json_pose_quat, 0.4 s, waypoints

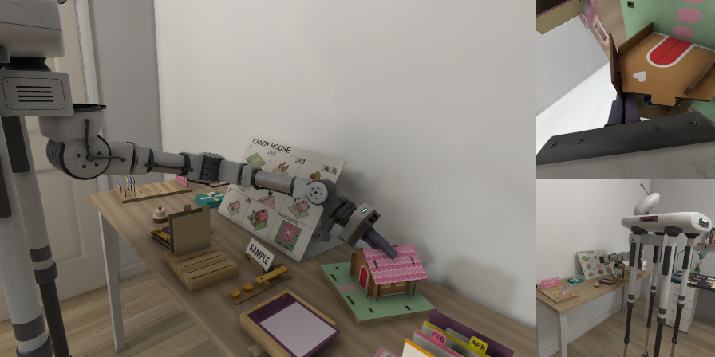R 840 -411 926, 31 -82 -48, 17 55 -82, 3. Base. Camera 239 -830 1301, 50 82 -29, 86 -51 4
{"arm": {"position": [0.840, -0.411, 0.926], "rotation": [0.179, -0.001, 0.861, -0.476], "gripper": 0.003}, "base": [0.000, 0.000, 0.000]}

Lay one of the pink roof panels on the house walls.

{"arm": {"position": [0.841, -0.407, 0.918], "rotation": [0.175, -0.002, 0.862, -0.475], "gripper": 0.000}}
